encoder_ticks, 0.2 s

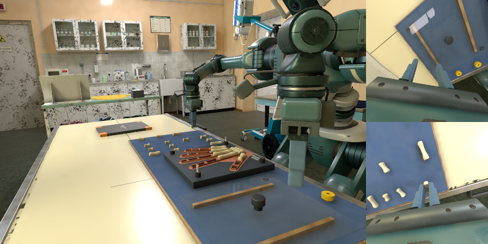R joints 93 85 -108 123 82 -77 -134, 335 -369 786, 1 0 -100, -12 -99 0, 11. L joints 94 63 -94 89 -88 89 -21, 488 384 869, 0 0 -100, -72 -69 0, 46. Torso joints 292. Base. Camera 783 657 1034, -35 -91 -21, -93 37 -4
3102,3019,824,3451,2976,1170,524,11,3123,2765,975,3057,1048,3065,1815,46,292,0,0,2048

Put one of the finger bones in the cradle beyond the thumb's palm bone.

3146,2933,812,3487,2999,1142,582,8,3111,2766,984,3057,1043,3064,1814,46,295,0,0,2048
